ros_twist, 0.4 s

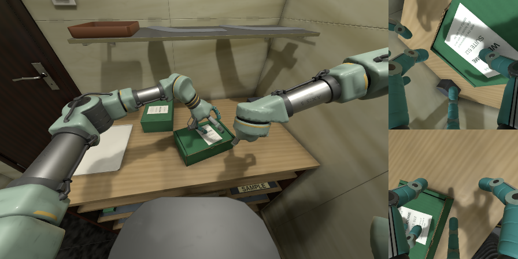R 489 -208 146, 58 -30 -76, -82 -26 -52, 90, tips 0 -52 146, 45 26 146, -47 28 146. L 548 -92 124, 2 -61 -79, 0 79 -61, 87, tips 0 52 146, 44 -26 147, -44 -25 146. Base. Head 0 43. Camera 108 0 518, 73 0 -69, 0 -100 0

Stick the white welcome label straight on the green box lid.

right_twist: {linear: {x: 0.008, y: -0.029, z: 0.005}, angular: {x: 0.00, y: 0.03, z: 0.00}}
right_gripper: {position: 0.089}
right_thumb: {thumb_x: 0.000, thumb_y: 0.000, thumb_z: 0.000}
right_index: {index_x: 0.000, index_y: 0.000, index_z: 0.000}
right_middle: {middle_x: 0.000, middle_y: 0.000, middle_z: 0.000}
left_twist: {linear: {x: -0.062, y: -0.027, z: -0.002}, angular: {x: 0.00, y: 0.00, z: 0.00}}
left_gripper: {position: 0.092}
left_thumb: {thumb_x: 0.000, thumb_y: -0.007, thumb_z: 0.000}
left_index: {index_x: 0.000, index_y: 0.000, index_z: 0.000}
left_middle: {middle_x: 0.000, middle_y: 0.000, middle_z: 0.000}
cmd_vel: {linear: {x: 0.000, y: 0.000}, angular: {z: 0.000}}
head: {pan: 0.00, tilt: 0.00}
